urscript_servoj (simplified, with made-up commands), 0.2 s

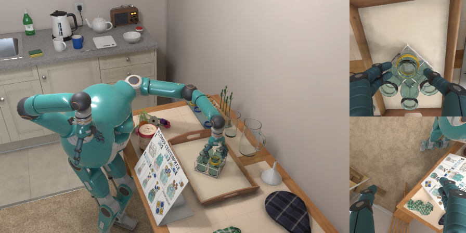R joints 50 146 -12 93 -36 108 96, 282 -428 506, 0 0 -100, 0 100 0, 126, tips 0 -75 146, 12 74 147, -12 74 147. L joints 100 46 -71 66 -93 89 -100, 624 169 139, 3 2 -100, -78 -62 -4, 65, tips 0 42 145, 12 -41 146, -12 -41 146. Torso joints 430. Base. Camera 1044 -1218 1454, -35 72 -59, 89 46 2
right: servoj([0.8805, 2.5567, -0.2172, 1.6276, -0.6343, 1.8917, 1.6726])
right: rq_move(0)
right: set_thumb([0.000, -0.075, 0.146])
right: set_index([0.012, 0.074, 0.147])
right: set_middle([-0.012, 0.074, 0.147])
left: servoj([1.7466, 0.7985, -1.2341, 1.1533, -1.6288, 1.5479, -1.7386])
left: rq_move(123)
left: set_thumb([0.000, 0.042, 0.145])
left: set_index([0.012, -0.041, 0.146])
left: set_middle([-0.012, -0.041, 0.146])
set_torso([0.430])
set_base([0.000, 0.000, 0.0000])

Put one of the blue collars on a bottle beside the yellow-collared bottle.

right: servoj([0.8798, 2.5584, -0.2155, 1.6294, -0.6327, 1.8911, 1.6745])
left: servoj([1.7592, 0.8651, -1.2172, 1.2193, -1.6078, 1.5846, -1.6372])
left: rq_move(118)
left: set_thumb([0.000, 0.043, 0.145])
left: set_index([0.012, -0.042, 0.146])
left: set_middle([-0.012, -0.042, 0.146])
